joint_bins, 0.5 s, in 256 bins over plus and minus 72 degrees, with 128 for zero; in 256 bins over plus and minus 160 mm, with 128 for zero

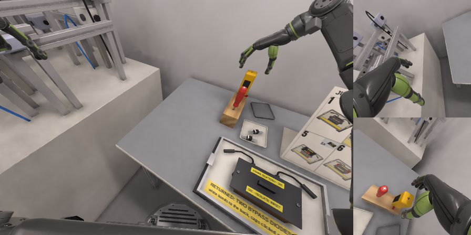R joints 97 35 -66 43 102 -89 -48, 621 -283 228, 0 0 -100, 51 86 0, 85, tips 15 -3 124, 21 96 126, 4 97 125, -12 98 122, -28 98 106. L joints 14 109 24 107 107 -85 24, 370 401 337, 0 0 -100, -100 0 0, 96, tips 15 12 123, 23 -106 124, 6 -106 125, -10 -40 66, -21 -39 60. Torso joints 393. Base. Head 4 48. Camera 100 6 480, 66 4 -75, 7 -100 0

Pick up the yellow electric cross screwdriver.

115 135 125 141 131 141 128 162 129 140 128 128 122 128 128 123 128 128 122 128 128 123 130 128 128 128 128 128 128 128 255 128 128 128 128 128 128 128 128 128 128 128 128 128 128 128 128 128 128 128 128 128
